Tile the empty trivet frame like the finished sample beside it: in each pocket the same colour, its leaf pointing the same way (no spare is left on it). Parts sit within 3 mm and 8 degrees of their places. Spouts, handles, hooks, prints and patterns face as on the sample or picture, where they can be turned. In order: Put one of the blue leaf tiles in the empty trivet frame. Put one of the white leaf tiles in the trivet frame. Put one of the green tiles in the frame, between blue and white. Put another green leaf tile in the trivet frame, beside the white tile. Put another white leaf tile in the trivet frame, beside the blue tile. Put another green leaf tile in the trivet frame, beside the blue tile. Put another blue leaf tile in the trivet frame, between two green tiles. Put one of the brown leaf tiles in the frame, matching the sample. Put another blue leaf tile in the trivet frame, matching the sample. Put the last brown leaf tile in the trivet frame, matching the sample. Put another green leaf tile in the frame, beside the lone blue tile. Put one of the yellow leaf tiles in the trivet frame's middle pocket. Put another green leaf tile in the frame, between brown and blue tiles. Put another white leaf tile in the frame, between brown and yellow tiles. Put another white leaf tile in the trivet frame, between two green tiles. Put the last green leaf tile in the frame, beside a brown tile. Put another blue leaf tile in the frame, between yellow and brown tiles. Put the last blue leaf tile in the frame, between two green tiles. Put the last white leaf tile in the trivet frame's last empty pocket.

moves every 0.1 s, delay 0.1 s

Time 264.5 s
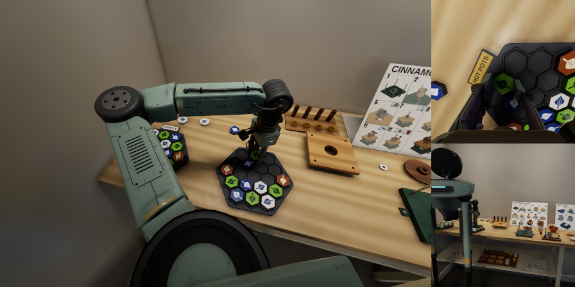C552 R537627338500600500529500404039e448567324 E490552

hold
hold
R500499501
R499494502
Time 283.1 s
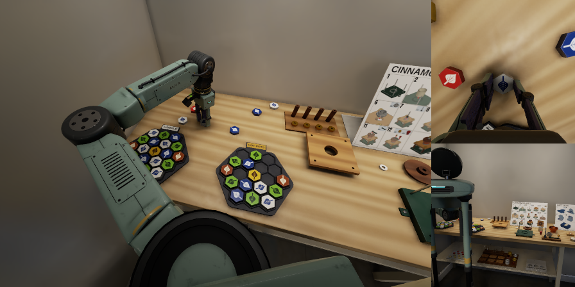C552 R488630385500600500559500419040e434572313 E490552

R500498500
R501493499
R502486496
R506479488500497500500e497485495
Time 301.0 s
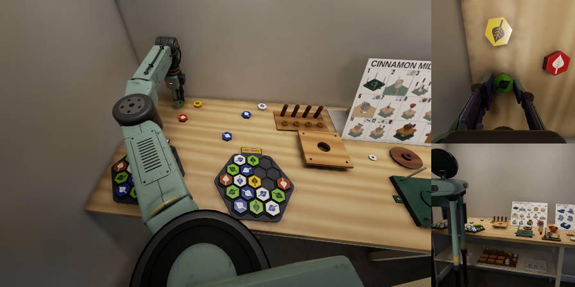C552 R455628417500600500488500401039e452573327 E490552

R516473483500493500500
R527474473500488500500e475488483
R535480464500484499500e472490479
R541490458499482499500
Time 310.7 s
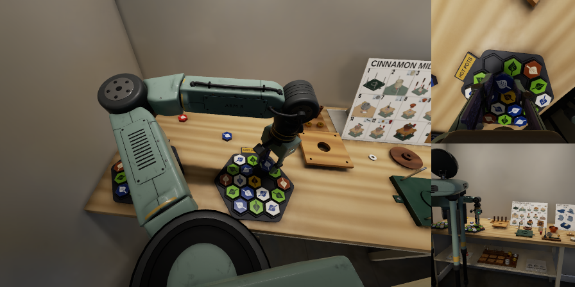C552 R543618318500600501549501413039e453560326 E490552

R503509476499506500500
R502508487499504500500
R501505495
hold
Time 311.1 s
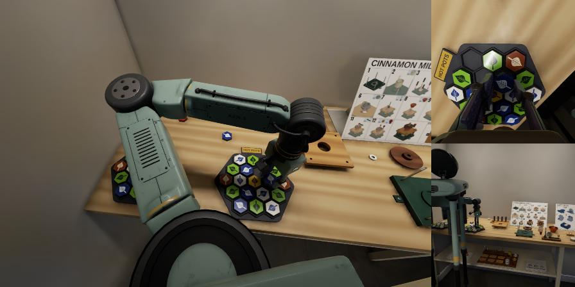C552 R544621311500600500543500410039e455562328 E490552

hold
hold
R500506500
R499512500500499500500
R499512500
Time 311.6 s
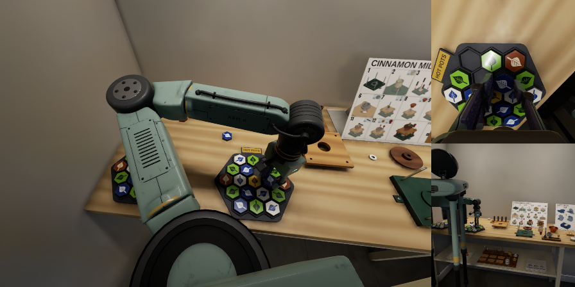C552 R544624311500600500544500410039e455563328 E490552

R499506500
hold
R500501500500500500511
hold
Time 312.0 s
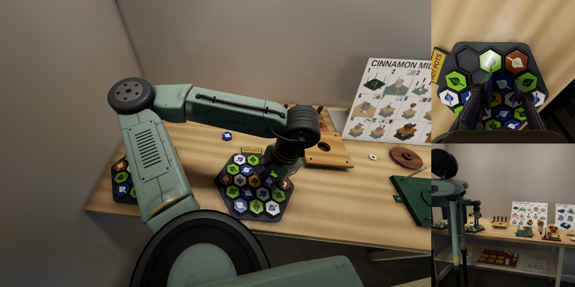C552 R544625311500600500544500410039e455564328 E490552

hold
hold
R500499501
R499495503
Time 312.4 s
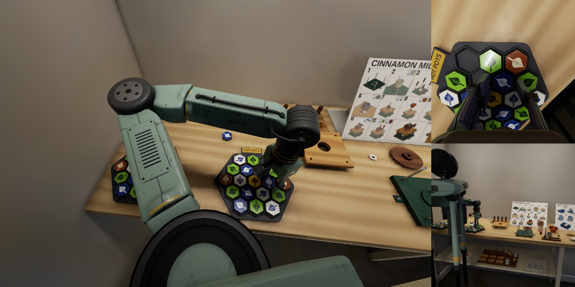C552 R544625311500600500544500410050e455564328 E490552

R496490508
R490488517500504500500
R483488527500510500500
R477491538500516500500e475505485
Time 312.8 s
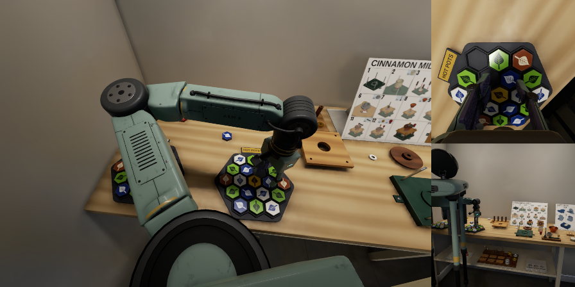C552 R540621317500600500538500408050e450564325 E490552

R473494544500521500500e475507484
R472498547500524500500e477510485
R472500547501525500500e481511487
R472501548501526500500e487510490
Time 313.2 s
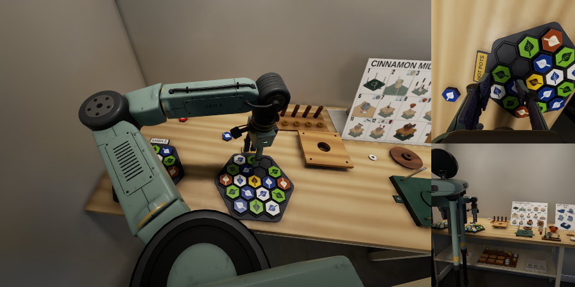C552 R529620336501600499507499400050e440568319 E490552

R471500548501527501500e489509492
R472502548501527501500e492507494
R473503546501526500500
R478505538501523500500
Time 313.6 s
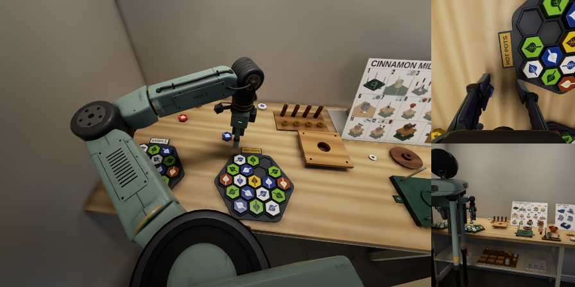C552 R519620353500600499475500403050e437571316 E490552

R482507531501520500500
R489508519501515501500
R494507511501510501500
hold
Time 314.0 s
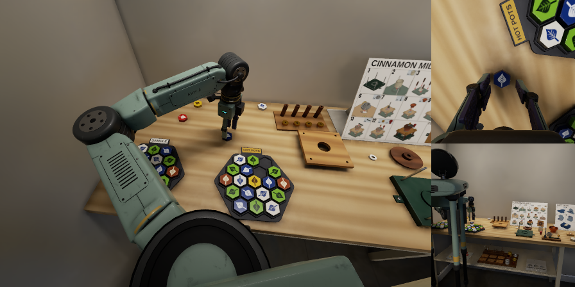C552 R512623364500600500451500413050e436574316 E490552

R500501501500502500500
hold
hold
R500507500
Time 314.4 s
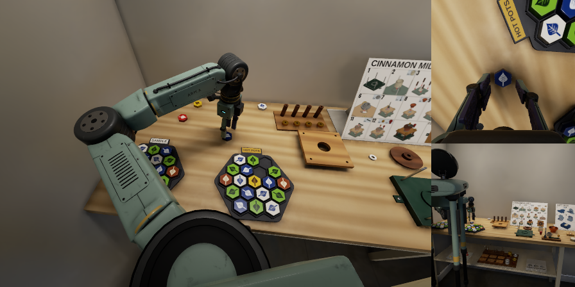C552 R512623365500600500449500414050e437575316 E490552

R500514500
R500517500e499506500
R501513500e499503500
R500508500
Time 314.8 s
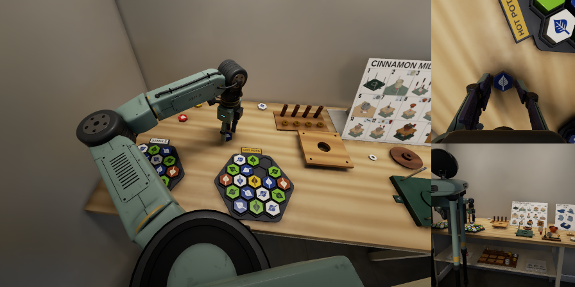C552 R512629365500600500449500414051e436577316 E490552

R500505500
hold
hold
R500500500501500500480
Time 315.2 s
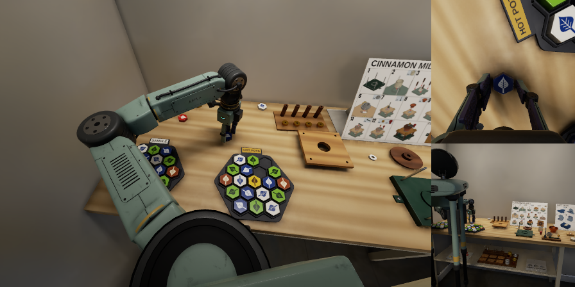C552 R512630365500600500449500414051e436577316 E490552

hold
hold
hold
hold
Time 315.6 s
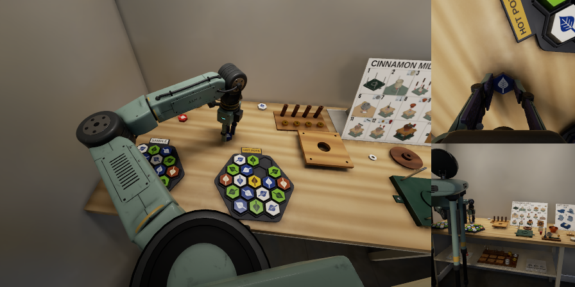C552 R512630365500600501449501414040e436577316 E490552

hold
R500499499
R501494499
R503487497
R510480491
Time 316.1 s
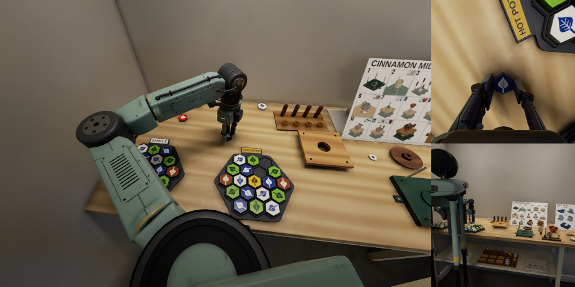C552 R512629364500600501449501414039e436576316 E490552

R517477483
R526480474499501500500e510487508
R533485467499502500500e514489511
R538491463e519491514
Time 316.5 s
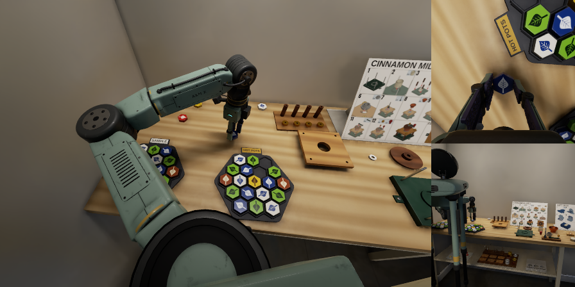C552 R520620356500600500448500415039e440572319 E490552

R540497462500502500500e520494515
R539501463500502500500
R537503464499502500500
R532505468499502499500
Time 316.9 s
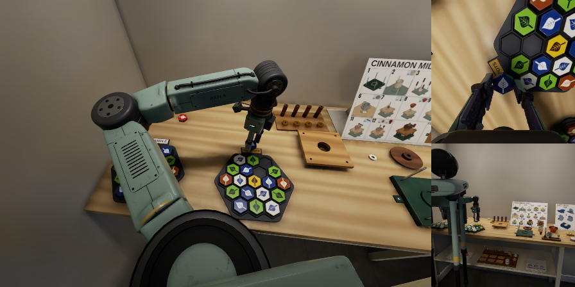C552 R536619341499600501446500416039e450570326 E490552

R525506475
R516506485500501499500
R509506492500501500500
hold
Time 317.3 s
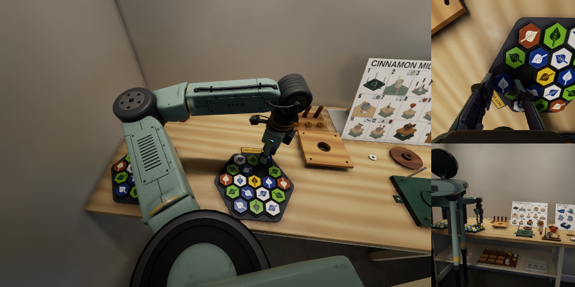C552 R545621332500600501444501417039e456571329 E490552

R501501499
hold
hold
R499504500
R499509500
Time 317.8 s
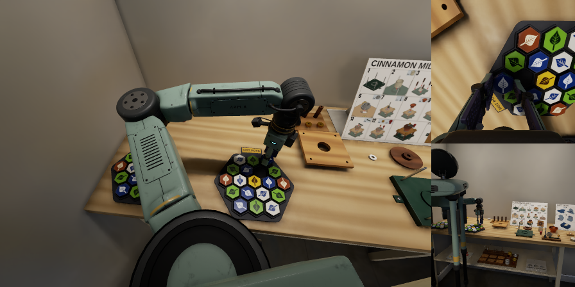C552 R546622331500600500444500417039e456571329 E490552

R499512500e497502499
R500512500
R500508500
R500505500
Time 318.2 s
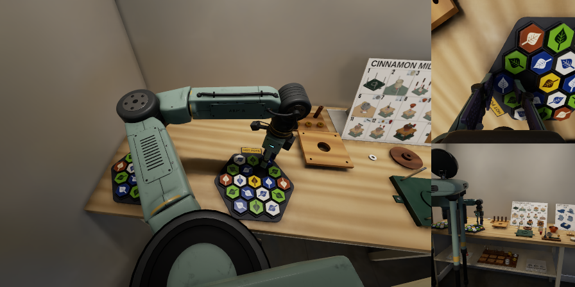C552 R546627331500600500444500417039e455573329 E490552

hold
R500501500499500500511
R500500500
hold
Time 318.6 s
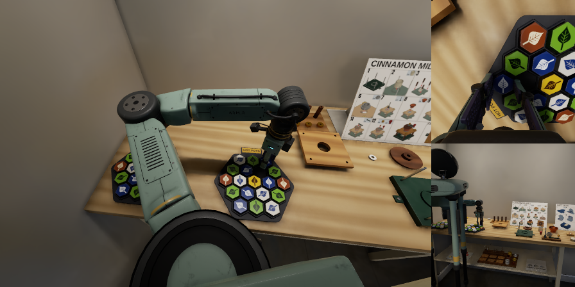C552 R546628331500600500444500417042e455573329 E490552

hold
R500499501
R500494503
R501488506
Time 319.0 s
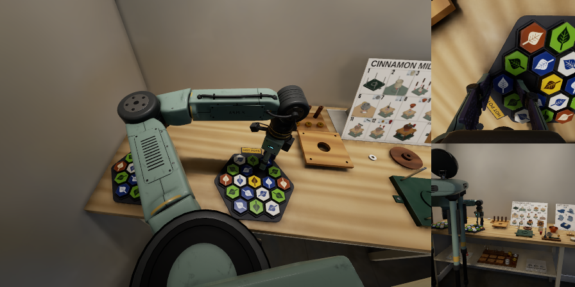C552 R546627332500600500444500417050e455573329 E490552

R502484516
R504483527500499500500
R505486539500498500500
R507490548501497500500e514494506
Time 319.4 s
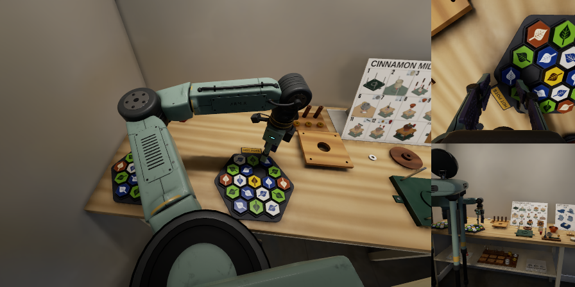C552 R546622338500600500444500417050e457571330 E490552

R507495554501496500500e517495507
R508499553501496500500e517497507
R507500554501495500500e521498508
R507500555501495500500e523497508
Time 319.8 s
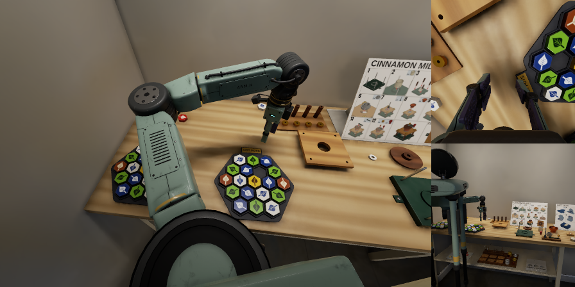C552 R550619361500600499449500414050e466569333 E490552

R507500553501496500500
R508500554501496500500
R508501554501496500500
R508501554501496500500e537498507
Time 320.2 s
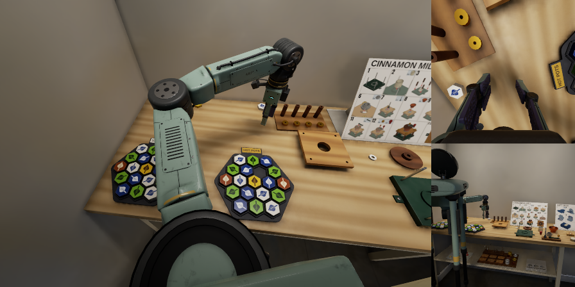C552 R552619380500600499454499411050e475569336 E490552

R507502554502496500500e542497507
R507504551502496500500e544499504
R506507543502496500500e543502503
R505509534501497500500e539503500
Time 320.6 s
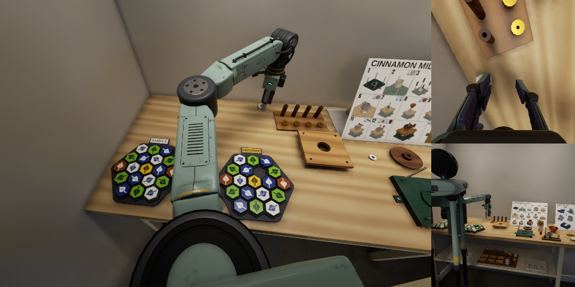C552 R555620404500600499460499409050e496569339 E490552

R503509522501498500500
R502508511
R501505505502499500500
hold
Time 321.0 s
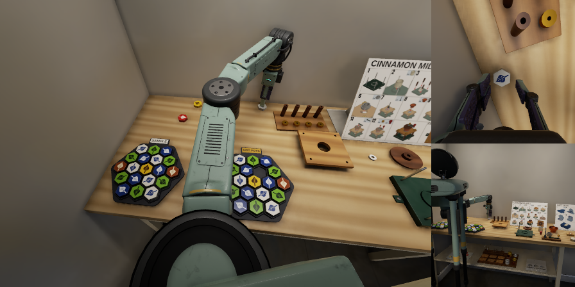C552 R556623411500600499462499408050e504570339 E490552

hold
hold
R500506500500501500500
R500512500
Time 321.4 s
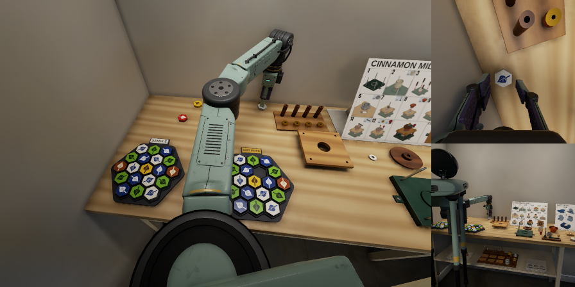C552 R557623412500600500462500407050e504570339 E490552

R500516499
R500514500
R500508500
R501504500
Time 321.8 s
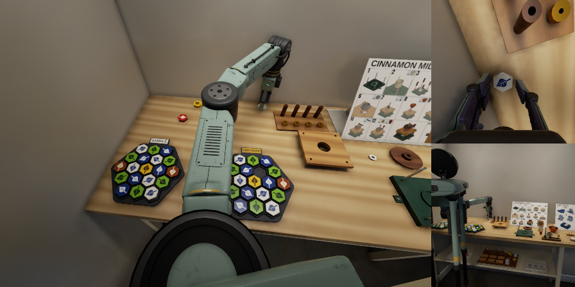C552 R556629412500600500462500408050e503573339 E490552

hold
hold
R500500500500500500480
hold
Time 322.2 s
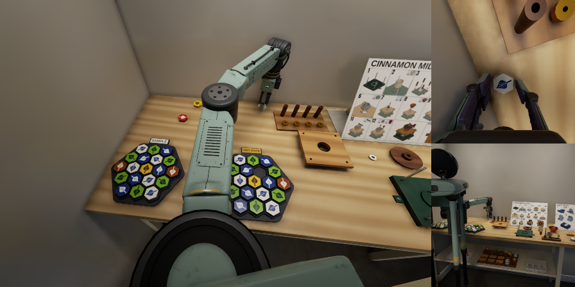C552 R557630412500600500462500408050e503574339 E490552

hold
hold
hold
hold
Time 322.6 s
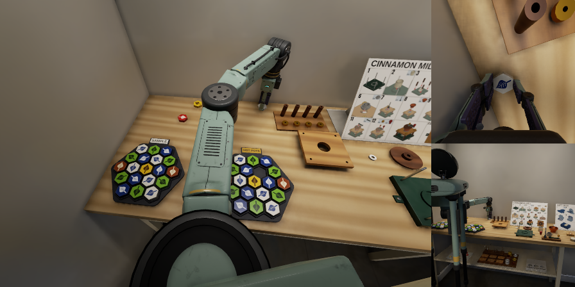C552 R557630412500600500462500408040e503574339 E490552

R500499500
R500494498
R499487496
R497479488500498500500
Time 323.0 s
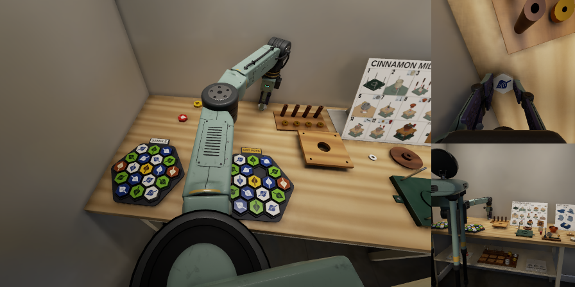C552 R557628411500600500462500408039e502573339 E490552

R495474479500495500500e473486500
R493475465500491500500e459485498
R491481454499488500500
R490489447499487500500
